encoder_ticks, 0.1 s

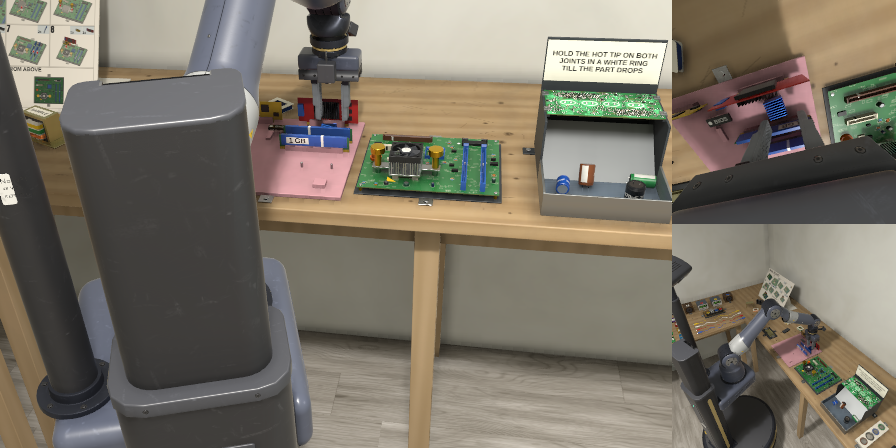R joints 26 55 61 0 65 -6, 573 -249 860, -1 0 -100, -34 -94 0, 39. Torso joints 463. Base. Camera -712 -55 1469, 82 -12 -55, -17 -98 -3
2342,2668,2738,2047,2789,1979,39,463,0,0,2048

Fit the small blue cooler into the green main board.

2327,2696,2710,2046,2789,1926,39,463,0,0,2048
